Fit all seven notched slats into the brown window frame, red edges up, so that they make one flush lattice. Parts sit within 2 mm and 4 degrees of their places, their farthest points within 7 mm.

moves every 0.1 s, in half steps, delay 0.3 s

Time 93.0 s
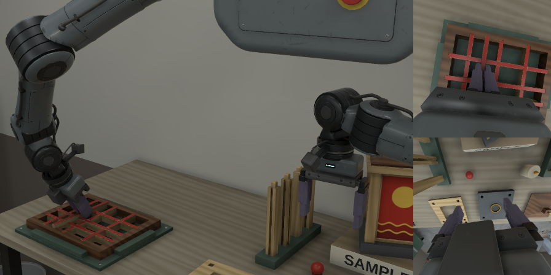C518 R559623499500600500586500449094e620580434 L425657577531587539579500439008e427542502

hold
L500510498
hold
hold
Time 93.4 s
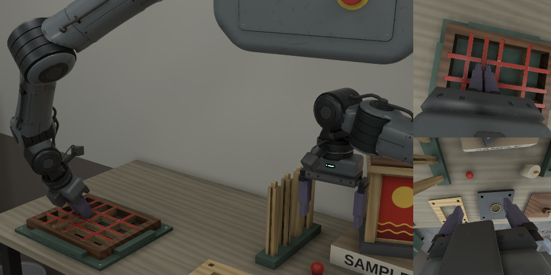C518 R559623499500600500586500449094e620580434 L425658577531586540579500439008e428543503

L500506500
L500502498
hold
L499502496
L498504498
L496504499
L498504502
L500504502
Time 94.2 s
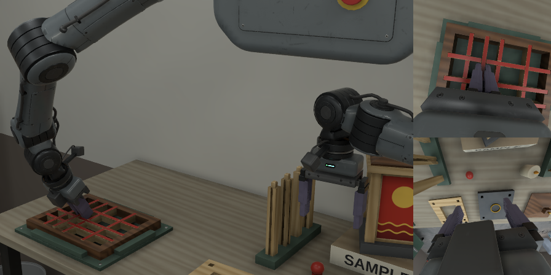C518 R559623499500600500586500449094e620580434 L425658577531586541579500439008e428543503

L502504500
hold
L500506498
L500510498
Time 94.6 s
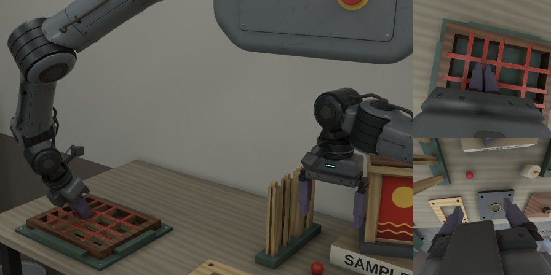C518 R559623499500600500586500449094e620580434 L425658577531586540579500439008e428543503

L498512498
L500512498
hold
hold
hold
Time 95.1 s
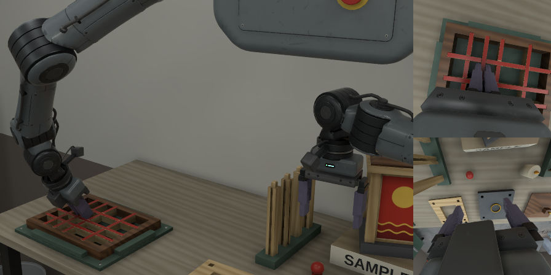C518 R559623499500600500586500449094e620580434 L425659577531586541579500439008e428543503

L500506500e504508501
L500504500498500502511
hold
hold
hold
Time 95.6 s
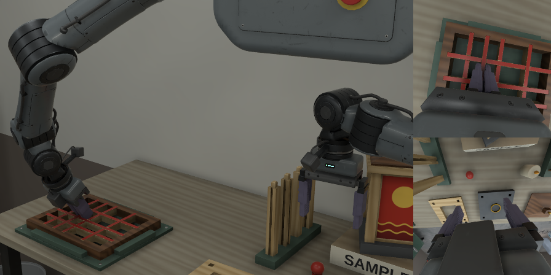C518 R559623499500600500586500449094e620580434 L425659577531586540579500439008e428544503

L500496500
L498482500
L498464500
L496438497502500500500
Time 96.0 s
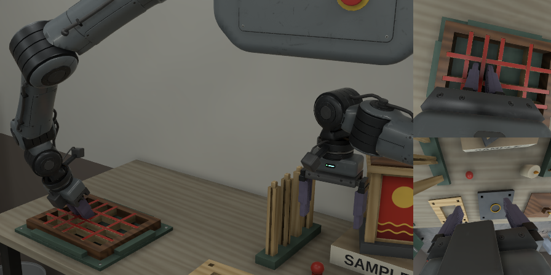C518 R559623499500600500586500449094e620580434 L425659577531586540579500439019e428544503

L495416493502500498500
L489408486505500495500e486448448
L485408481507500493500e495458444
L487428481507500493500e504476450
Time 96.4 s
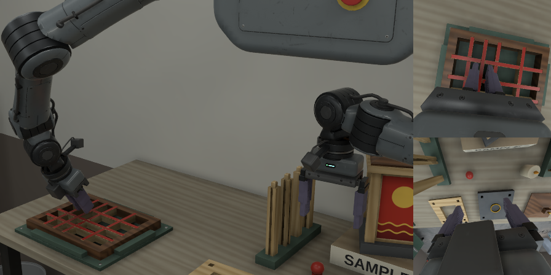C518 R559623499500600500586500449094e620580434 L425651577531586540579500439019e426538499

L491452486505500495540e509496463
L497476493502500498540e508504481
L500492498500500500540e503504494
L500500502500500498540
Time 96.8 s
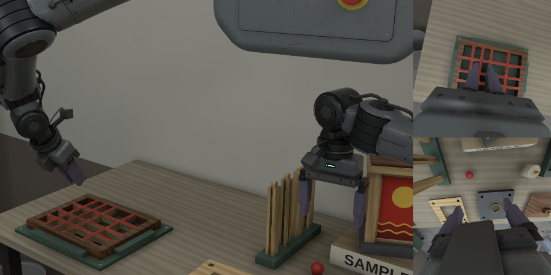C518 R559623499500600500586500449094e620580434 L422632573533583544579500439019e424529487

L500502500500500498540
L500500500500500500539
L500500500
hold
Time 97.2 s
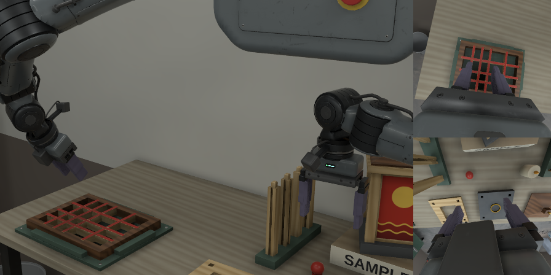C518 R559623499500600500586500449094e620580434 L422629573534583545580500439051e425530485

hold
hold
hold
hold
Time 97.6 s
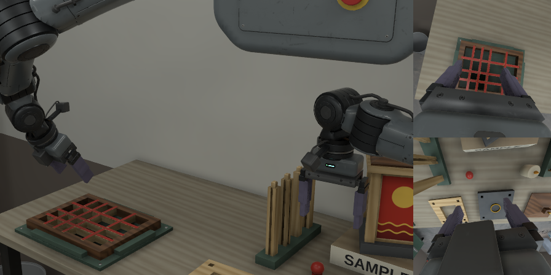C518 R559623499500600500586500449094e620580434 L422629573534583545580500439090e425530485

hold
hold
hold
hold
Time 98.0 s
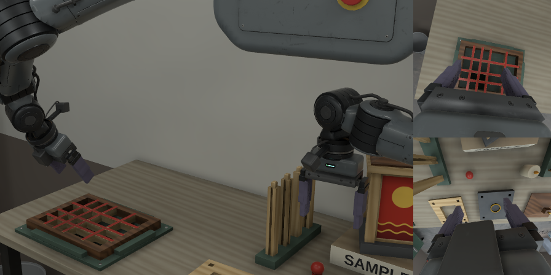C518 R559623499500600500586500449094e620580434 L422629573534583545580500439090e425530485

hold
hold
hold
hold
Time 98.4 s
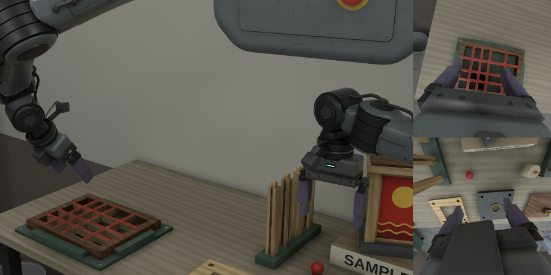C518 R559623499500600500586500449094e620580434 L422629573534583545580500439090e425530485

done
